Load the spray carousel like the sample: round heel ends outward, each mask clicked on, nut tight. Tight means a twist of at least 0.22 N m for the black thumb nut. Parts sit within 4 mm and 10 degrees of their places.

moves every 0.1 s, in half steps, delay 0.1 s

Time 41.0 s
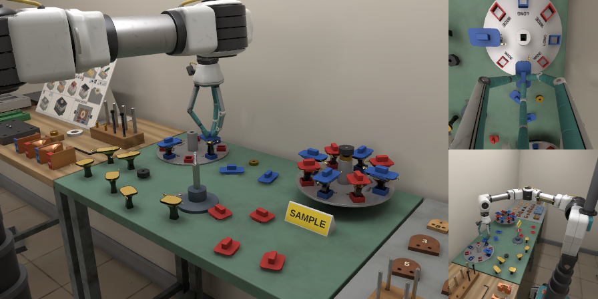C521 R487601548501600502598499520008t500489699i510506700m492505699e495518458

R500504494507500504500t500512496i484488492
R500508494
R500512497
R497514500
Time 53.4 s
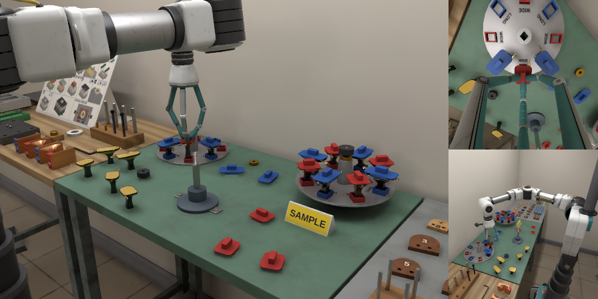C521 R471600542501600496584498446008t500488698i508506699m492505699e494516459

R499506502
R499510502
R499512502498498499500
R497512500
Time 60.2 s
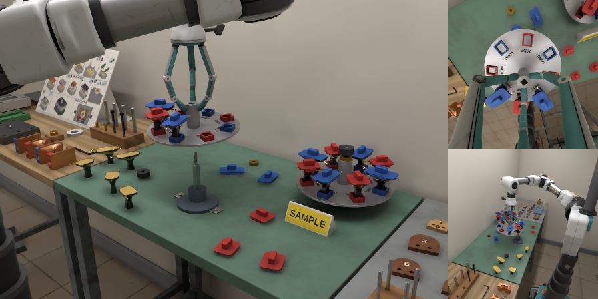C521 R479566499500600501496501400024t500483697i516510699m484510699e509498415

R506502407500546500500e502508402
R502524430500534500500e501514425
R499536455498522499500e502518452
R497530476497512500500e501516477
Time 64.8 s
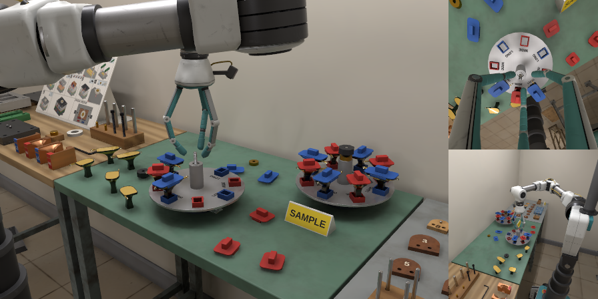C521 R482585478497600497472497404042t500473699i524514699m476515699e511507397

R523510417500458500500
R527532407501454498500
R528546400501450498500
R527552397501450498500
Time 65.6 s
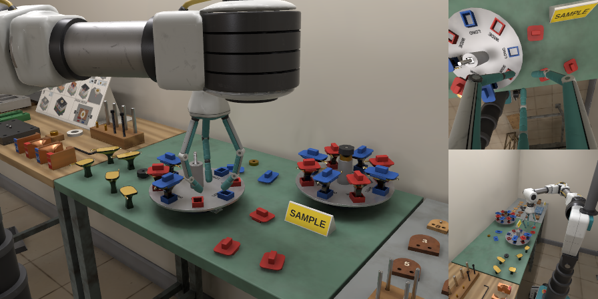C521 R491595450500600499521499402043t500472700i524514699m476515699e504514366

R526566401503450500500
R526568409501454498500
R519562432501466498500
R511552457501478498500
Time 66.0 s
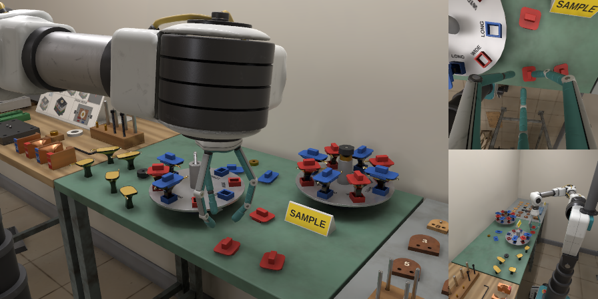C521 R495606435500600500545500411043t500472700i524514699m476515699e495518349

R503534479500488500500
R499518492
hold
hold
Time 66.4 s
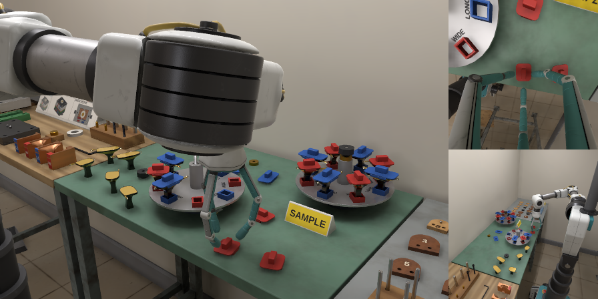C521 R496612431500600500552500414043t500472700i524514699m476515699e491519345

hold
R499510502t500503500i498498500m502498500
R500520503t500505500i496497500m504497500
R500526503t500505500
R499522502t500505500i496498500m504498500
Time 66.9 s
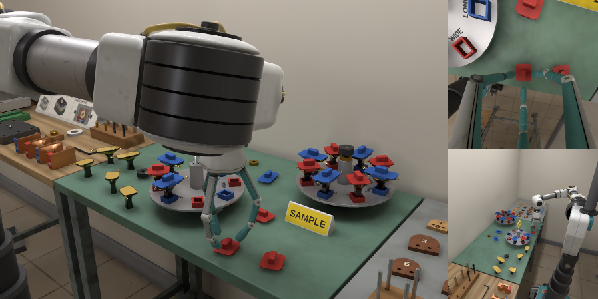C521 R496613431500600500552500414038t500475700i522513699m478513699e492520345

R497514500t500505500i496498500m504498500
Rt500505500i496498500m504498500
Rt500505500i496498500m504498500
Rt500505500i496498500m504498500
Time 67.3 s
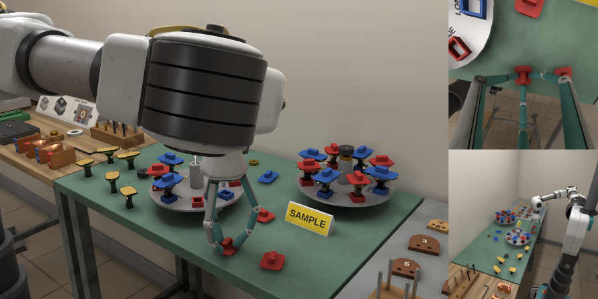C521 R497616431500600500552500414026t500482700i517510699m483510699e492520346

Rt500505500i496498500m504498500
Rt500505500i496497500m504498500
Rt500505500i496497500m504498500
Rt500501500i501500500m503498500
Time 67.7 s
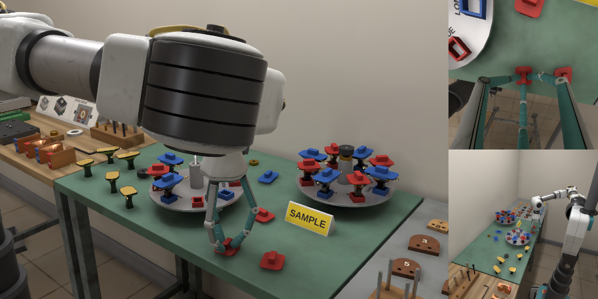C521 R497616431500600500552500414014t500488700i512508699m488508699e492520346

Rt500499500i501500500m504497501
Rt500506498i493495497m505497498
Rt500512496i486492495m510494495
R497494500i486492495m510494495
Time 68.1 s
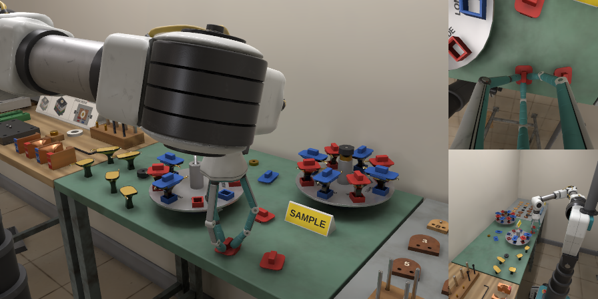C521 R497616431500600500552500414011t500489700i513507700m491505700e492520346

R496470502
R493442505i488491495
R480408517501494498500
R463386531501488498500
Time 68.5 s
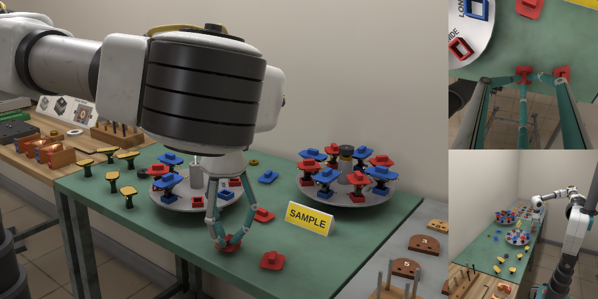C521 R497613431500600500552500414009t500491699i511508699m492505699e492520345

R440382551498482499500
R423390568498476499500e545468562
R407408584498472499500e558460589
R398426592500468500500e561456607
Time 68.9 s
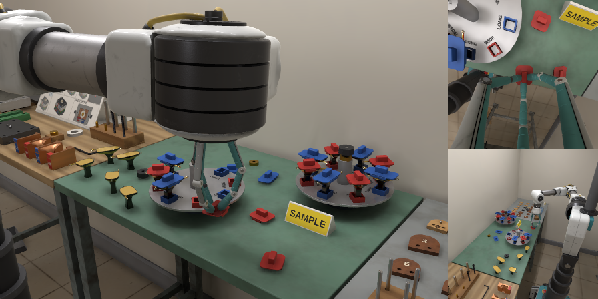C521 R490596438500600501558500419009t500491699i511507699m492505699e495517350

R390444598500466500500
R387458601501464498500
R385470604501464498500
R381480606503462500500e538466674
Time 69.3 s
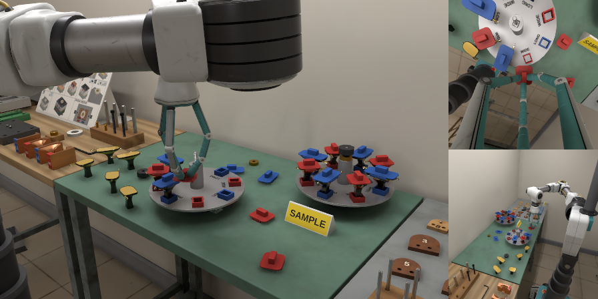C521 R474586453501600501572500430009t500491699i511507699m492505699e505510370

R381490606502462501500e524470684
R381498606503462500500
R382512604503464500500i488490495m509495497
R384528601503464500500
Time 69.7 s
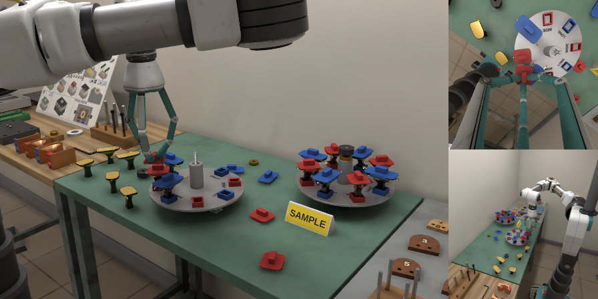C521 R456584469502600501584499446009t500491699i511507699m492505699e511504400

R398550589502470501500
R416568573502474501500e479536626
R441576550502482501500e482540585
R465572528
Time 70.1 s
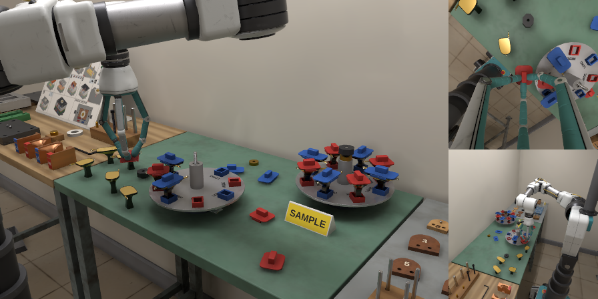C521 R440591484501600502592499462009t500491699i511507699m492505699e508507428

R481552513503494500500
hold
R494512500
hold
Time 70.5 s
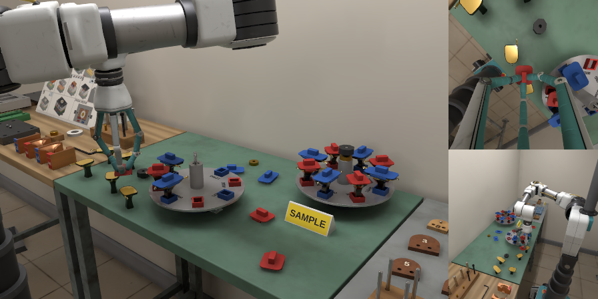C521 R436600487501600503594500466009t500491699i511507699m492505699e506511435

hold
hold
R487500512
R472504526499502502500
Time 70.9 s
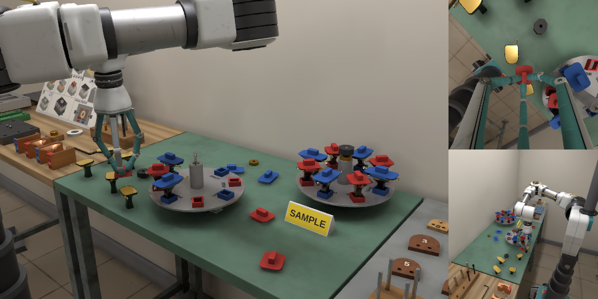C521 R436601487501600503594500466009t500491699i511507699m492505699e506512435

R457510544
R446514554
R450514549499500502500m508496497
R459514539
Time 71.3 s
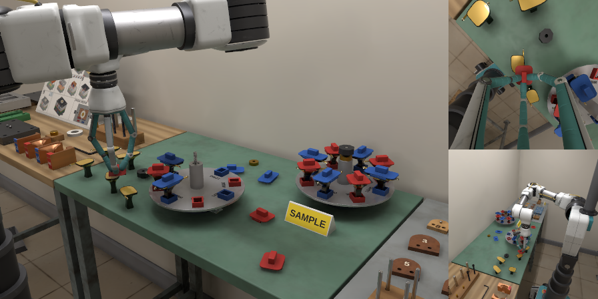C521 R430602494500600502594500466009t500491699i511507699m492505699e503513443

hold
hold
R495502503
hold
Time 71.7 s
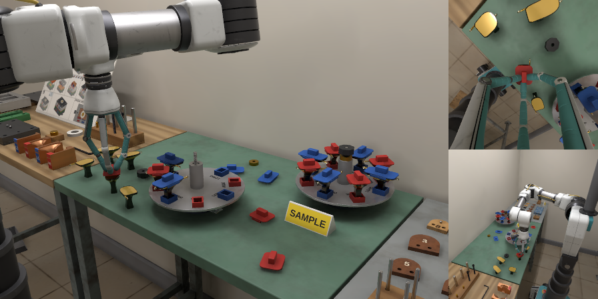C521 R426604497500600502594501466009t500491699i511507699m492505699e500515450

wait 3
R497500500500502500500
R497504500
R497508500
R497512500
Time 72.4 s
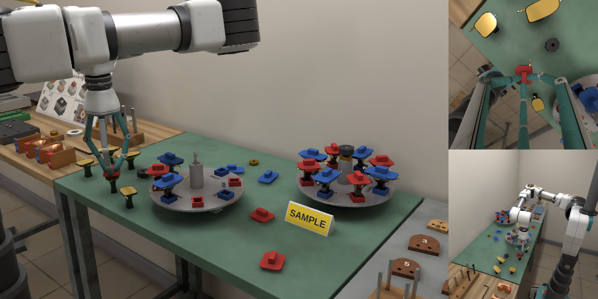C521 R426605498500600502594501465009t500491699i511507699m492505699e500516449

R497514500
R497514500i487491494m507496497
R497514500
R497518500t500511496i485489494m509494497
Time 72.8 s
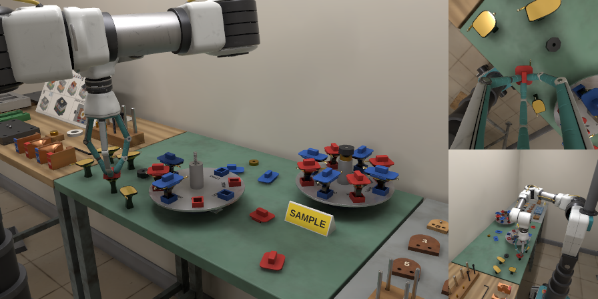C521 R426606498500600502594501465008t500491699i511507699m492506699e500517450

R500522500t500512496i484488493m511493496
R500526500t500513495i482487492m513492495
R500526500i483489494m514491494
hold
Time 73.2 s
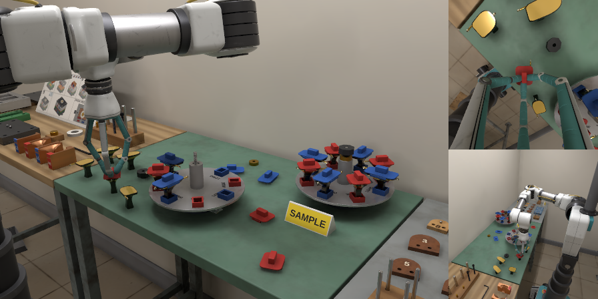C521 R426607498500600503594501465007t500492698i511508698m492505698e500517450

hold
R498522499
R498502499e503494497
R501474498
R509436492
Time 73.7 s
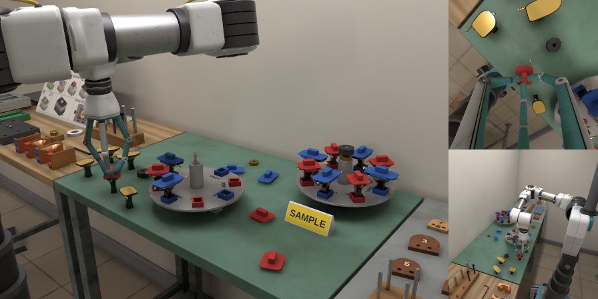C521 R426607498500600503594501465008t500492698i511508698m492505698e500517450

R519396484500502500500i483488493
R533376470t500511497i485489494m511493496
R549376458500504500500t500509498i488491495m509495497
R571392445t500509497
